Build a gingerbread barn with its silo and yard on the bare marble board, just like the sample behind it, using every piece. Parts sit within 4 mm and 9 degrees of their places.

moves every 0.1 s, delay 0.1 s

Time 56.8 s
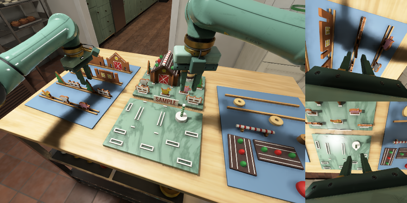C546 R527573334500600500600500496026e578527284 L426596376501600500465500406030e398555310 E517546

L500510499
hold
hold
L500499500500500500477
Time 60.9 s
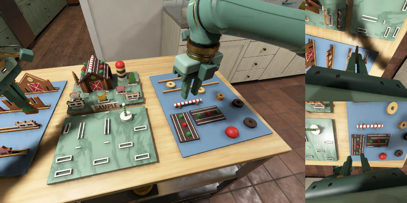C546 R530572327500600501590500545026e596529308 L406575323500600501516501401006e375542259 E489546

R552500492 L561498498
R542500494 L561499499
R530500496 L560502500500499499500e527498528
R521499497 L561504499e531500529
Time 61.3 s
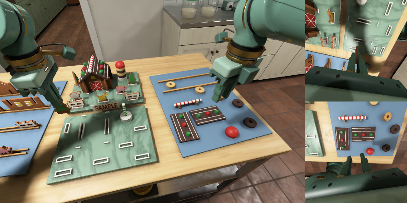C546 R551573324500600500590500545026e614531295 L433574323500600501517501401006e383538270 E489546

R510499498 L560506499e532500527
L559508499e537501527
L558510499500499499500e538504524
L558513499e540506522
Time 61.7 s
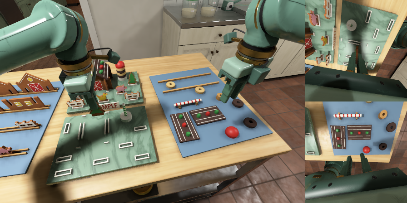C546 R555572323500600500589500545026e618532291 L459577322500600500518500402006e398538282 E489546

L557517499e542510520
L553521499501499500500e541514516
L541523499
L530524499
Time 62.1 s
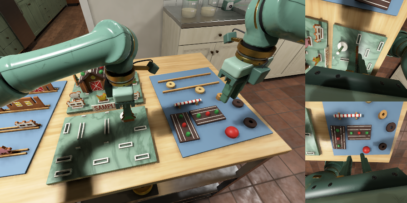C546 R555572323500600500589500545026e617532291 L484587322499600500520500402006e419543292 E489546

R500500499 L516521499
L507517500500500499500
L502509500
hold
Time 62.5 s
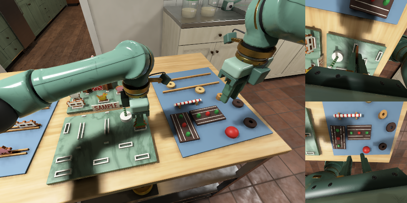C546 R555572323500600500589500545026e618532291 L488594322500600500520500402006e423548292 E489546

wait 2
L499500500
hold
L498500500
hold
